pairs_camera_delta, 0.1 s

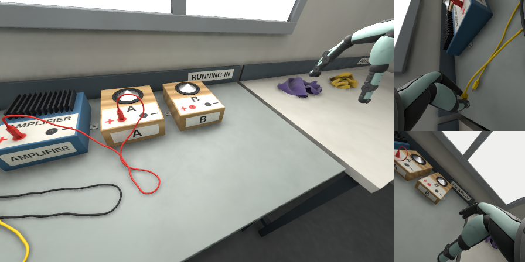R 261 -89 273, -10 72 69, -28 -68 68, 81, tips 13 -10 103, 18 89 104, 3 90 105. L -658 34 284, -55 45 70, -38 61 -69, 3, tips 13 -28 105, 13 -50 106, 6 -37 56. Base. Head -17 25. Camera 359, 10 -72 -69

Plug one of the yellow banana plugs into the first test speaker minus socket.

R: position x=+0 y=+0 z=+0 rotation rx=+0.0 ry=+0.0 rz=+0.0 | L: position x=+0 y=-4 z=-4 rotation rx=-0.5 ry=+0.3 rz=-1.8 grip=-3 thumb thumb_x=+0 thumb_y=-8 thumb_z=-2 index index_x=+1 index_y=+7 index_z=-2 middle middle_x=+0 middle_y=+0 middle_z=+1 | base forward=+0 left=+0 turn_left=+0.0
